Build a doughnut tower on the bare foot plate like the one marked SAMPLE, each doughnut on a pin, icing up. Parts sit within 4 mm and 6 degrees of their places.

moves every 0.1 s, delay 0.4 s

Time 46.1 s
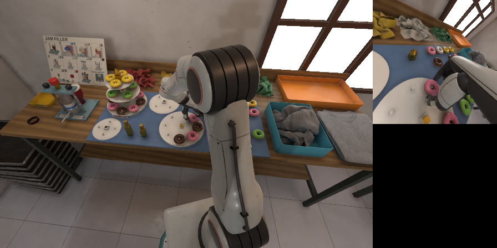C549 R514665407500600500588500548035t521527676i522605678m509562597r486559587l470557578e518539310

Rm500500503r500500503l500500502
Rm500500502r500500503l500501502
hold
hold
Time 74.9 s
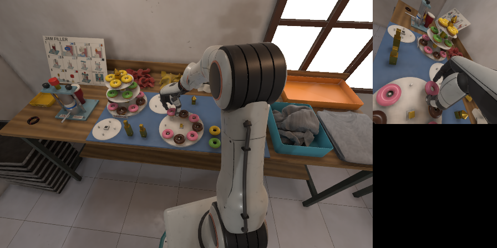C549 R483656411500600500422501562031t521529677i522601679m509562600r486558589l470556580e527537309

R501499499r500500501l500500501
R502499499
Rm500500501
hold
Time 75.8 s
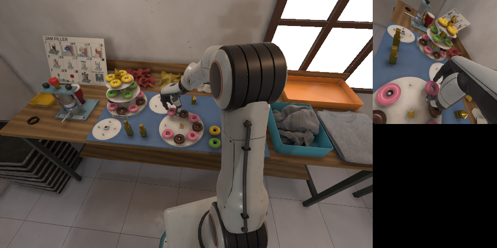C549 R483656411500600500422500562031t521529677i522601678m509562603r486558591l469556583e528537309

R500512499
R501510499500500499500
R501506499
R500503499
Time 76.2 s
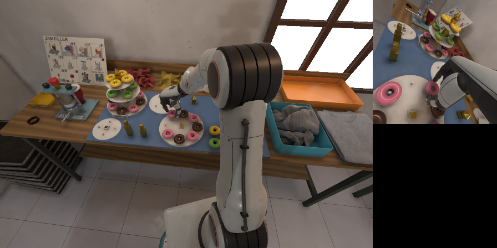C549 R483661411502600501422501562031t521529677i522601678m509562603r486558591l469556583e527538310

hold
Ri500498500m500500499
Rr500500499l501500499
Rt500502499
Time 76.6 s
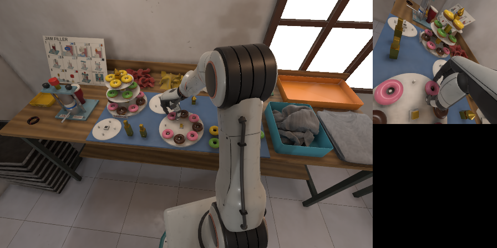C549 R482665411503600501422502562031t521529677i522601678m509562603r486558591l469556583e526539313

hold
R500499498t500501500
R499498497t500503500i500497500
Rt500504500i500496500m500500498r500500499l500501499
R500500499t500503500m500500497r500500498l500501498
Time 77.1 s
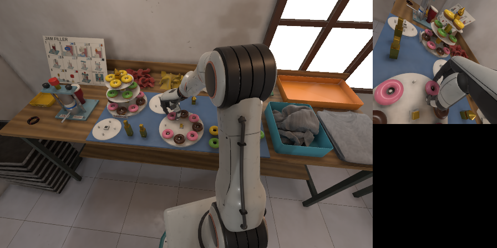C549 R482666411503600501422502562031t521529677i522601678m509562602r486558591l470556582e526540313

Ri500497500
Rt500502500i500499500
Rm499500501l501500500
Rt500501499r500500501l501499501
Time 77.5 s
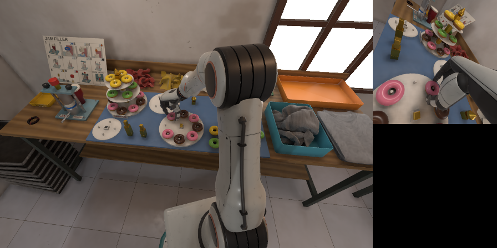C549 R482666411503600501422501562030t521529677i522600678m509562600r486558590l470557581e526539313

Rt500501500m500500501
Rt500501500i500499500m501500500l499500500
Rt500499500i500501500m501500499r500500499
Rm500500499l500501499
Rt500498500i500502500
Rt500497500i500503500
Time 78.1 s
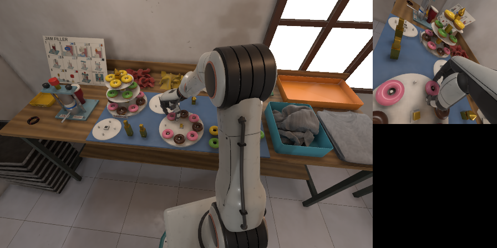C549 R482666411503600501422502562031t521529677i522600679m509562600r486557590l470556581e526539313

Rt500495500i500507500m500500501r500500501l500500501
Rt500490500i500511500m500500503r500500503l500500502
Rt501487500i500514499m500500504l501499503
Ri500511499m499500504r500500503l501500502
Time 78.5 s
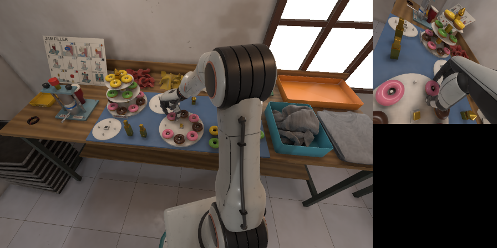C549 R482666411503600501422502562034t521527677i522602679m509562599r486557589l469557580e526539313

Rt500496500l501499502
Rr500500502
R501497499m500500501
R501491499
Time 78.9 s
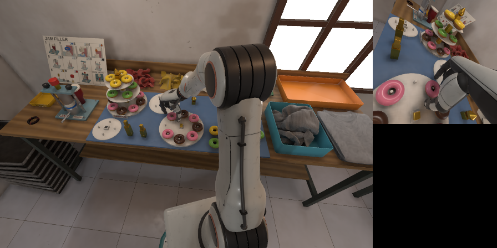C549 R482666411503600501422502562055t521514677i522618678m509561604r486557592l470556583e526539313

R502485499
R511479501i500499500
R524477502
R538481505500499501500
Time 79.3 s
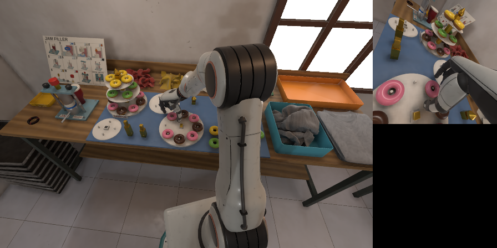C549 R482664411503600501422502562057t521513677i522620678m508561605r486557594l470555584e526539312

R547489506499498501500
R552494506499498501500
R552496506499498500500
R551497506499498500500
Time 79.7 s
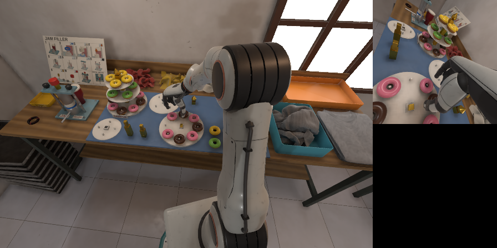C549 R492656412502600502422501562056t521513677i522620678m508561605r486557594l470555584e530536308

R553499506499498500500
R553499506500498500500
R551499506500498500500
R552500505499498500500
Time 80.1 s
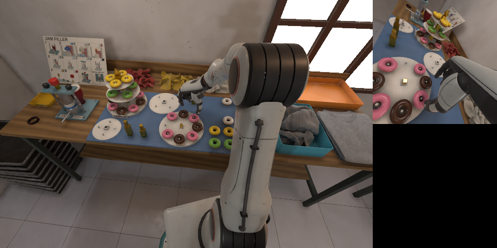C549 R511654415501600501420500560056t521513677i522619678m508561605r486557594l470555584e535537309

R552500506499498500500
R550501506500498499500
R550501506500498499500
R550502505499498500500
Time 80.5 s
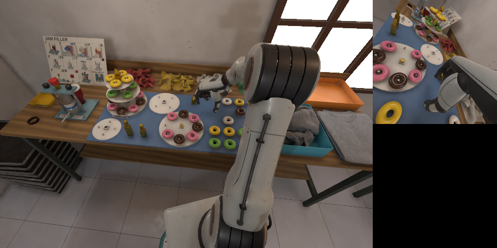C549 R534653417500600501418500557056t521513677i522619678m508561605r486557594l470555584e543540313

R551503506499498500500
R550505506500498500500
R547506505
R537507504
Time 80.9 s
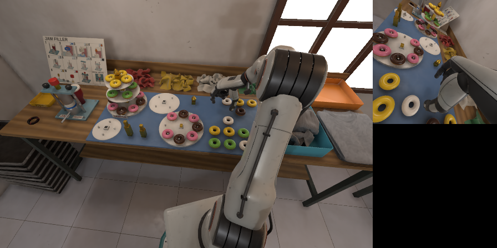C549 R559654421500600500416500554056t521513677i522619678m508561605r486557594l470555584e555547320

R526507502500500499500
R513506501
R505503500
R500501499
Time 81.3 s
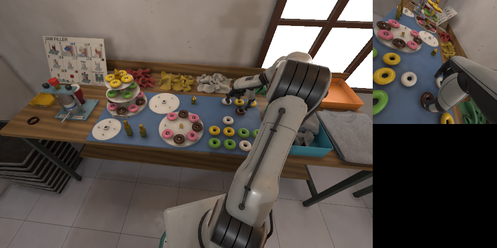C549 R579657423499600500415499552056t521513677i522619678m508561605r486557594l470555584e565556326

hold
hold
hold
hold
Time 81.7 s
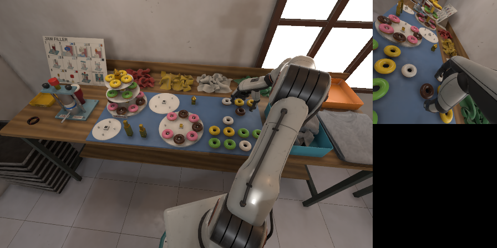C549 R583659424500600500415500552056t521513677i522619678m508561605r486557594l470555584e567558327

hold
R498499499
hold
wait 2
R499507499t501505500i500494500
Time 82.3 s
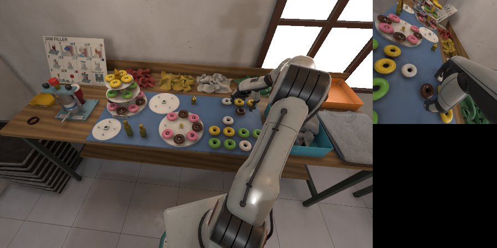C549 R583659424500600500415500552056t521513677i522619678m508561605r486557594l470555584e567558327

R499515499t501511500i500488500
R499518499t500511500i500487500
R499515500t500511500i500489500
R499511499t500508500i500496500
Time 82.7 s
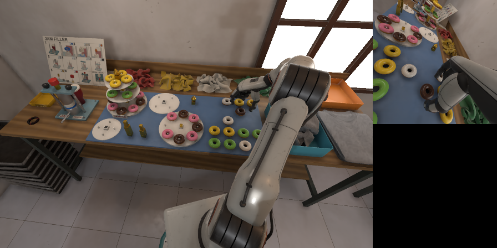C549 R582659424500600500415500552056t521513677i522619678m508561605r486557594l470555584e567558327

R500506499t500503500i500497500
R500501499t500499500i500501500
Rt500502499i500497500m500500498r500500498l500500499
Ri500496500m500500496r500500496l500501497
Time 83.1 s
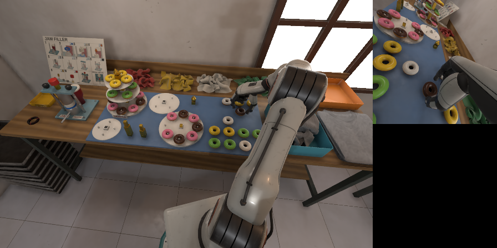C549 R582667424500600500415500552037t521525677i522605678m509561605r486557594l470555584e568560329

Rt500503500m500500495r500500496l501500496
Rt500503500m500500496r499500496l501501496
R500498499t500504500i500497500m500501496r499501497l500501497
R500491499i500496499r500501497
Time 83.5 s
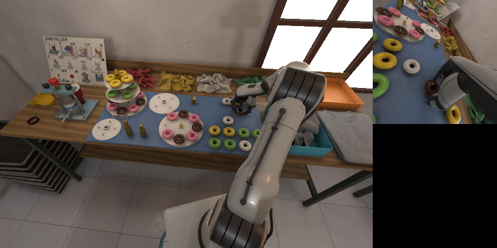C549 R582669424500600500415500552033t522528677i522604678m509561605r486557593l470555584e568561330

R498483498r500501498
R487476496500499500500
R474475493500498500500t500504500
R461478490500497500500i500497500
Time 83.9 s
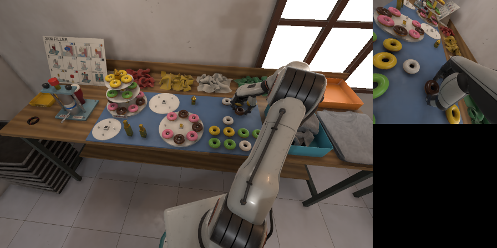C549 R582668424500600500415500552031t521530677i522602678m509562598r486558587l470557579e568560329

R451485487499497500500t500504499
R448491486499497500500t500503499
R447493485500496500500i500497500r500500501
R448494485500496500500t500501500i500498500m500500502l501500501
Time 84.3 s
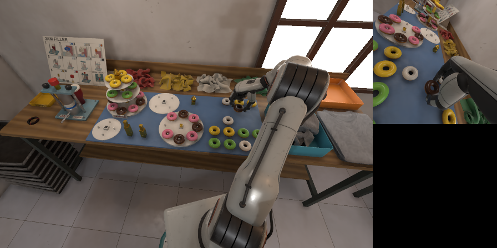C549 R574659422500600501414500551031t521530677i522601678m509562597r486558586l469557578e562553324

R448494486500496501500r500500502l501499502
R448495486500496501500m500500503r500500502
R449496486500495501500t500501500i500499500m500500503r500500502l500499502
R448496485499495501500r500500502
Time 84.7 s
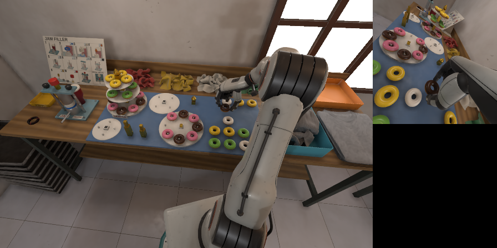C549 R552655416501600500411501546030t521531676i521602678m509562597r486558587l469557578e551544318

R448496485499496501500m500500502l500500502
R447497486500496501500r500500502
R447498486501495501500m500500502
R449498486500496501500
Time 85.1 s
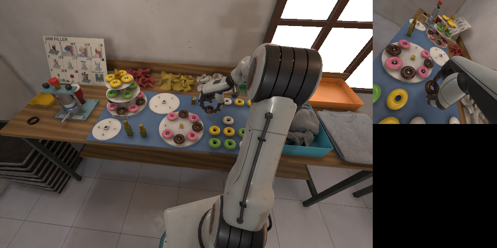C549 R532654411501600500409501541030t521530677i521602678m509562600r486558589l470556581e544540314

R449499486500496501500
R451500487500497501500
R455501487500497501500
R462502489
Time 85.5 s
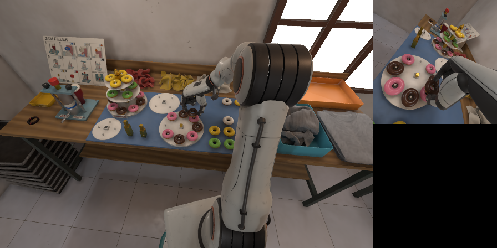C549 R506653405501600500406501534030t521530677i521602678m509562603r486558591l469556583e535537309

R468503491500499501500
R476504493
R484504495l501500501
R492503497
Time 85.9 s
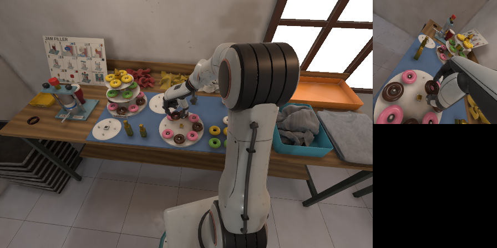C549 R487653400501600500404501529030t521530677i521602678m509562603r486558591l469556583e530536307

R497502498
R500502499
R501500499501500501500
hold
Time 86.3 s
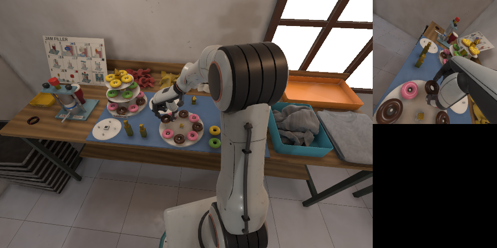C549 R475656397501600499404501529030t521530677i521602678m509562603r486558592l470556583e526537307

hold
R500499500
hold
R501502499
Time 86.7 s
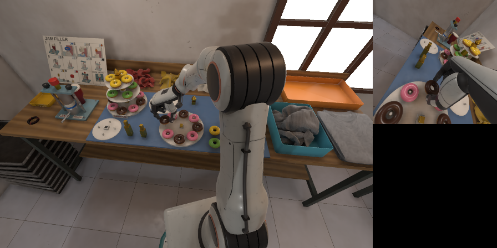C549 R475657396500600500404500529030t521530677i521602678m509562603r486558592l470556583e526537307

R501507498
R501512497
R500513498
R501512499
